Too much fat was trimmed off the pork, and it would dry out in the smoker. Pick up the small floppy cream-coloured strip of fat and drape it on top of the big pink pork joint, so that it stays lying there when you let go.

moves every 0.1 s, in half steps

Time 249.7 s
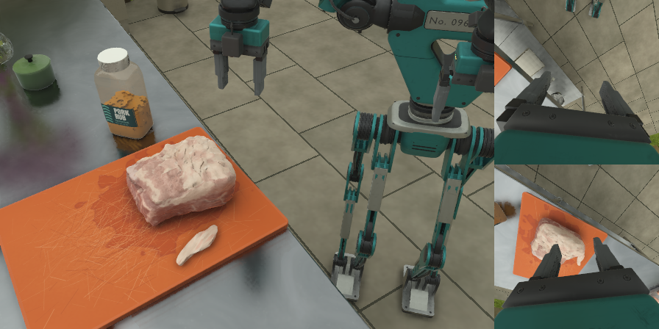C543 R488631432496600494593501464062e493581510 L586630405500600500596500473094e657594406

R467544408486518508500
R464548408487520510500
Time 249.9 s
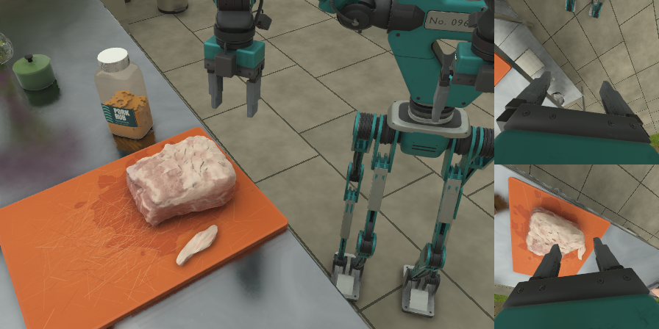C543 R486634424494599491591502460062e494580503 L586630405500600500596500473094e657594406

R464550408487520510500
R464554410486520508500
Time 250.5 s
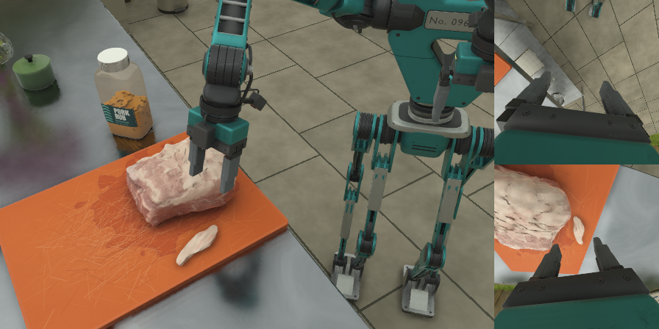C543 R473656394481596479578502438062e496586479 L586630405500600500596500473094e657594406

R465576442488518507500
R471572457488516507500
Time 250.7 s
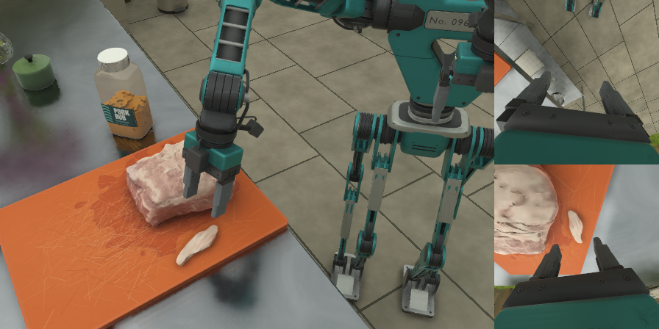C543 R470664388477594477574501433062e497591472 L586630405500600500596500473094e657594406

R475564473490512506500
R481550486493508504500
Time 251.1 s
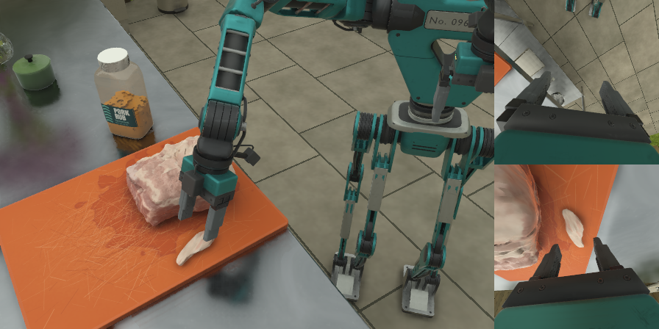C543 R467674386474593474570500429062e497596467 L586630405500600500596500473094e657594406

hold
hold
R500502500
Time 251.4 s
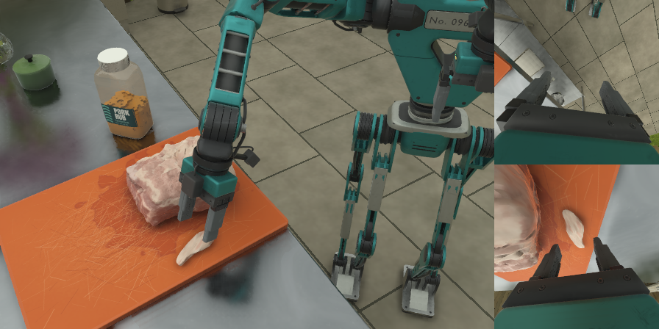C543 R466674386473593474570500429062e497596467 L586630405500600500596500473094e657594406

R496514497
R495528496
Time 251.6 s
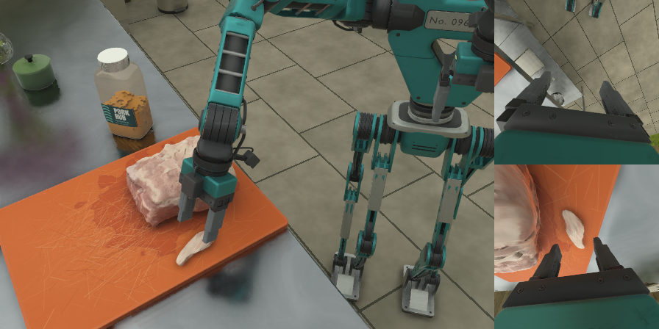C543 R466675385473593474570500429062e497597466 L586630405500600500596500473094e657594406

R493536492
R492538493
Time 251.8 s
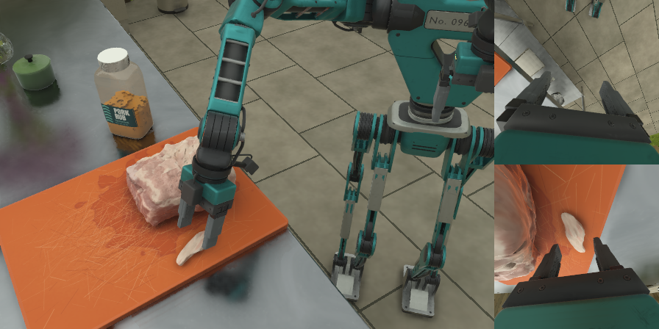C543 R466678385473593474570500429062e497600465 L586630405500600500596500473094e657594406

R494530494
R498520497
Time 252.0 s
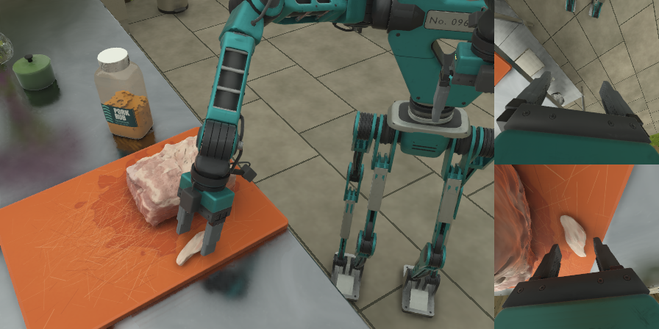C543 R465683384473593474570500429062e497602463 L586630405500600500596500473094e657594406

R499508498
hold
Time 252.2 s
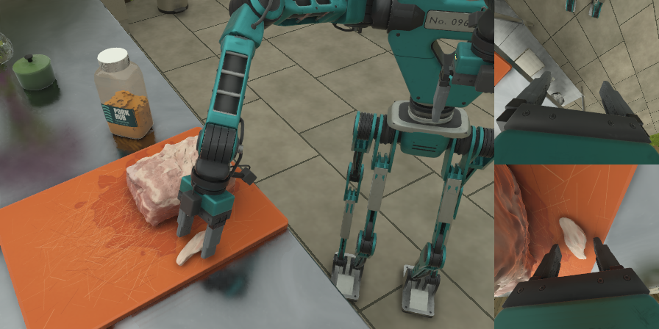C543 R465684384473593474570500429062e497603463 L586630405500600500596500473094e657594406

hold
hold
R500500500500500500464
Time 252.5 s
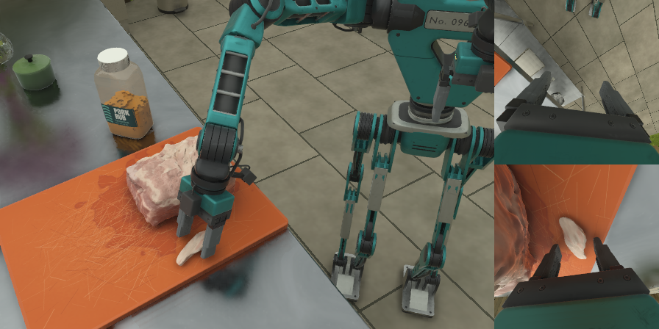C543 R465684384473593474570500429062e497603463 L586630405500600500596500473094e657594406

hold
hold
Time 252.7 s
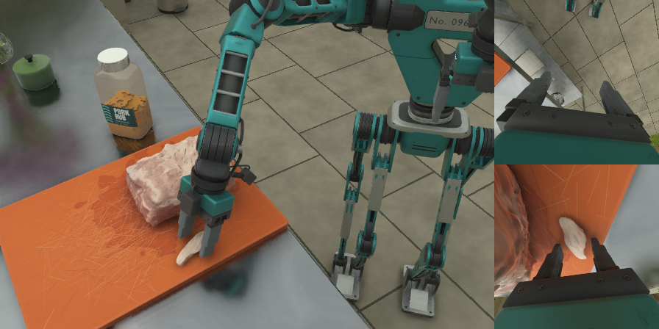C543 R465684384473593474570500429050e497603463 L586630405500600500596500473094e657594406

hold
hold
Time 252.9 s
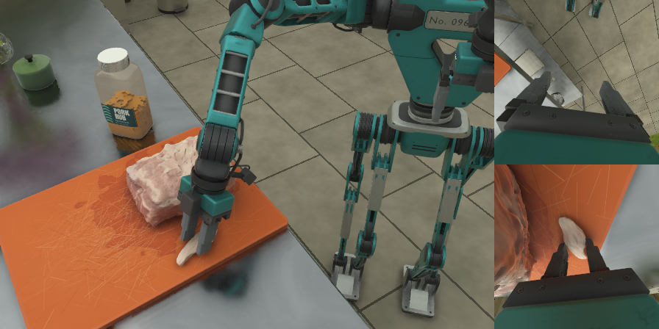C543 R465684384473593474570500429032e497603463 L586630405500600500596500473094e657594406

hold
hold
hold
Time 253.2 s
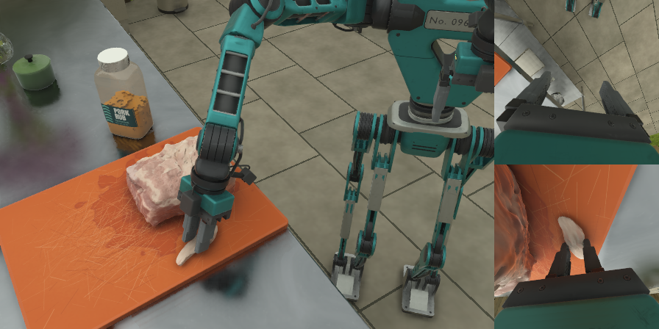C543 R465684384473593474570500429027e497603463 L586630405500600500596500473094e657594406

R503492501
R505476502
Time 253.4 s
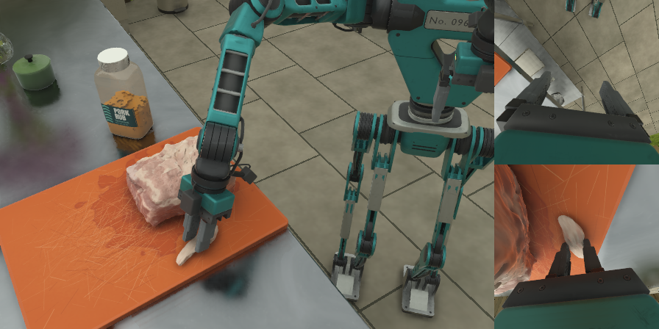C543 R465683384473593474570500429027e497602463 L586630405500600500596500473094e657594406

R508450507500502500500
R511422512501506497500
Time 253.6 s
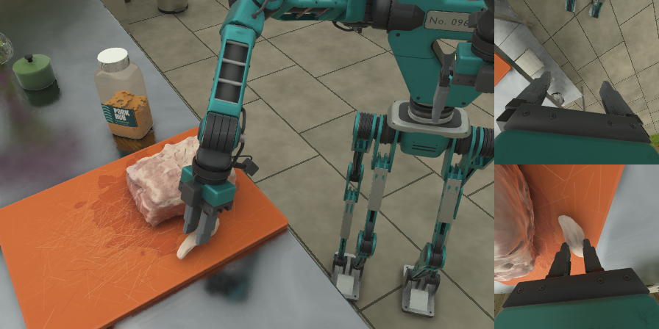C543 R466676385473593474569500428027e497599465 L586630405500600500596500473094e657594406

R509404520503510496497
R504400532506514494496
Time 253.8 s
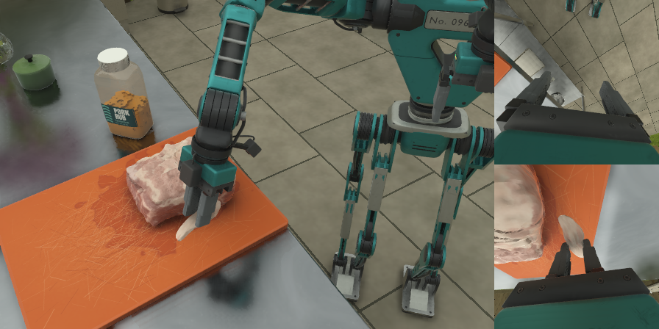C543 R467665387474593476566499425024e498593468 L586630405500600500596500473094e657594406

R491406546505516493509
R477418561505518493500
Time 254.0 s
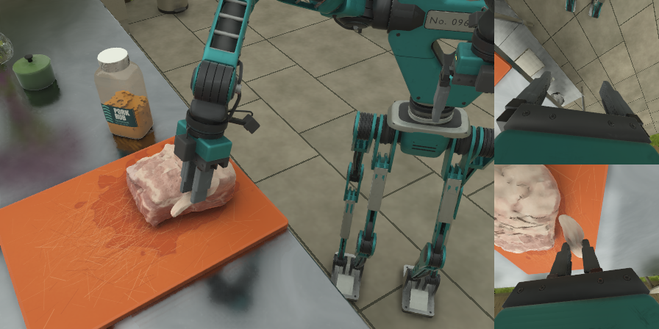C543 R465655393475595479561499421024e498589473 L586630405500600500596500473094e657594406

R465444577507520492500
R459474587507520492500
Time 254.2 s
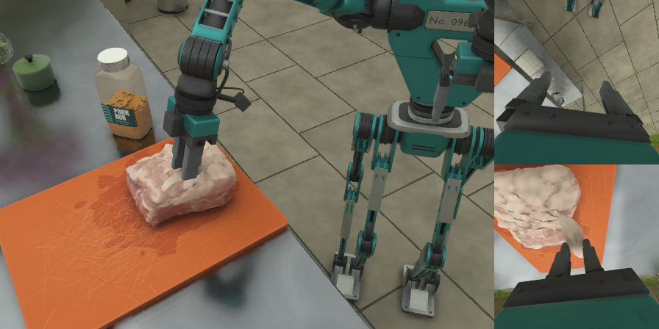C543 R461650402477596484555499416026e496586479 L586630405500600500596500473094e657594406

R460500584505518493500
R467516571505516493500
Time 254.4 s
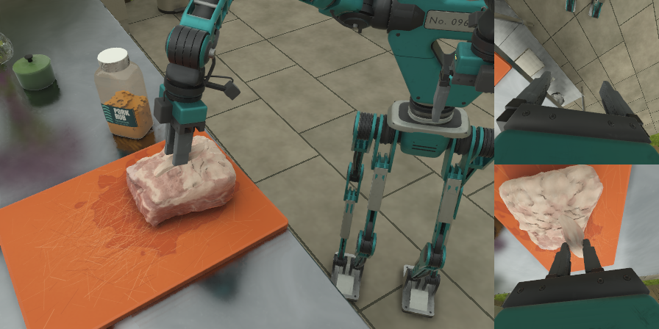C543 R457650411478597486549499413026e493586486 L586630405500600500596500473094e657594406

R479520553505514493500
R489518534504514495500e489514518
